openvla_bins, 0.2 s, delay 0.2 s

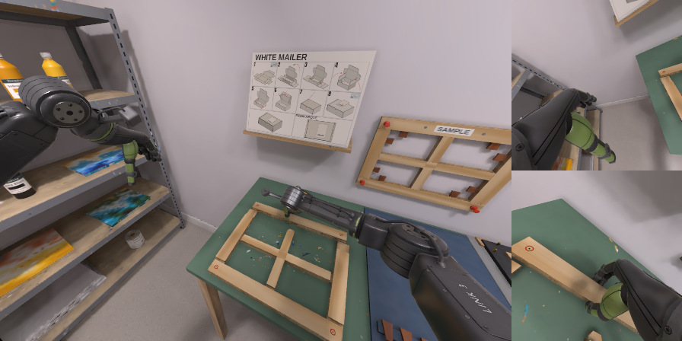R 143 200 744, -4 84 54, 42 -48 77, 35, tips 15 22 124, 24 71 125, 6 71 125, -10 43 56, -22 42 51. L -307 -7 476, 0 84 55, -5 55 -83, 96, tips 15 12 123, 21 -106 124, 4 -106 125, -13 -107 122, -28 -104 102. Base. Camera 590, 0 -84 -54

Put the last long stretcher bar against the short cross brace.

126 131 124 128 128 128 53 128 128 128 128 128 128 128 128 128 128 128 128 128 128 128 128 128 128 128 128 128 255 128 128 128 128 128 128 128 128 128 128 128 128 128 128 128 128 128 128
